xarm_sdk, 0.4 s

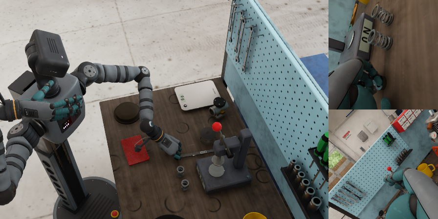R 258 -94 636, 6 98 -18, 100 -7 -4, 96, tips 15 -12 123, 21 106 124, 4 106 125, -13 107 122, -28 104 102. L 467 226 3, 7 34 -94, -99 17 -1, 14, tips 18 -27 107, 17 -67 107, 6 -43 74, -10 -40 66, -22 -39 60. Camera 921 -593 1481, -33 54 -77, 86 50 -2
right.set_servo_cartesian([258.3, -94.1, 636.5, -165.9, -79.6, 72.2])
right.set_gripper_position(850)
right.move_thumb(14.9, -12.0, 123.1)
right.move_index(21.1, 105.6, 124.2)
right.move_middle(3.9, 106.3, 125.3)
right.move_ring(-12.6, 106.7, 121.6)
right.move_little(-28.2, 104.3, 102.2)
left.set_servo_cartesian([467.0, 225.5, 2.7, -179.2, 20.3, -99.5])
left.set_gripper_position(121)
left.move_thumb(17.7, -26.8, 106.6)
left.move_index(17.2, -67.4, 107.4)
left.move_middle(6.4, -43.4, 74.0)
left.move_ring(-9.6, -40.4, 65.6)
left.move_little(-21.6, -38.9, 59.7)

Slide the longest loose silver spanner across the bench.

right.set_servo_cartesian([258.4, -94.1, 636.5, -166.2, -79.6, 72.4])
left.set_servo_cartesian([424.8, 199.0, -1.0, -179.8, 20.1, -116.5])
left.set_gripper_position(113)
left.move_thumb(17.7, -26.9, 106.6)
left.move_index(17.5, -66.5, 107.3)
left.move_middle(6.2, -43.6, 73.6)
left.move_ring(-9.7, -40.6, 64.8)
left.move_little(-21.4, -38.9, 59.8)
